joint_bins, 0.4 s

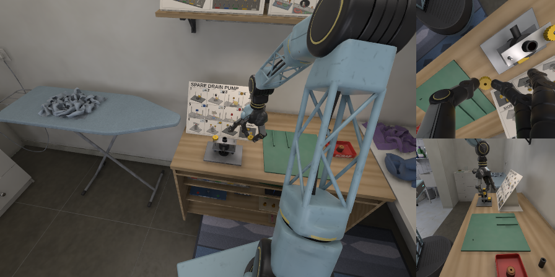R joints 31 29 17 110 -12 43 -36, 643 -187 954, -1 0 -100, 88 48 -1, 23, tips 0 -25 175, 30 97 176, 0 22 177, -30 104 173. Torso joints 485. Camera 19 183 1639, 68 -17 -71, -24 -97 0

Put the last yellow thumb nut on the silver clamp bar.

103 126 124 124 133 132 168 14 128 128 128 128 128 128 128 128 128 128 128 128 127
